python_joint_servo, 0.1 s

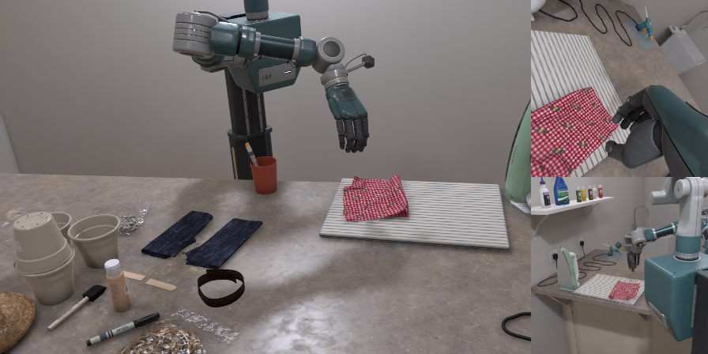R joints 113 32 -114 103 -112 70 -92, 593 -63 1076, -1 -1 -100, 98 -19 -1, 26, tips 15 26 124, 21 68 126, 4 67 125, -13 68 121, -28 69 110. Torso joints 746. Camera 1572 -815 1558, -81 42 -41, 49 86 -10
arm.servo_j([1.966, 0.550, -1.997, 1.804, -1.952, 1.219, -1.604])
arm.gripper.move(0.026)
arm.move_thumb(0.015, 0.026, 0.124)
arm.move_index(0.021, 0.068, 0.126)
arm.move_middle(0.004, 0.067, 0.125)
arm.move_ring(-0.013, 0.068, 0.121)
arm.move_little(-0.028, 0.069, 0.110)
torso.move(0.746)

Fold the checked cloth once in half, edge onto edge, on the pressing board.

arm.servo_j([1.930, 0.495, -2.016, 1.849, -1.989, 1.332, -1.351])
arm.move_thumb(0.015, 0.026, 0.125)
